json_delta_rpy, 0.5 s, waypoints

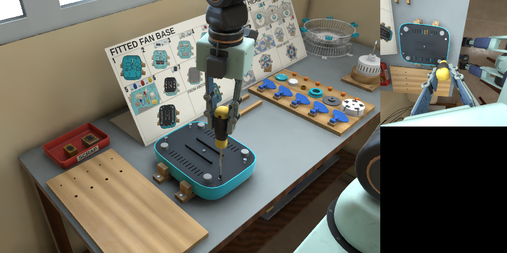R 378 -34 1016, 0 0 -100, -95 -31 0, 31. Base. Camera -25 461 1469, 57 -57 -59, -71 -70 -1

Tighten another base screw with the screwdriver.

{"arm": {"position": {"x": 2.4, "y": -1.9, "z": 1.8}, "rotation": {"roll": 0.2, "pitch": -0.1, "yaw": -54.6}, "grip": 0.16}, "base": {"forward": -0.1, "left": 0.1, "turn_left": 0.0}}
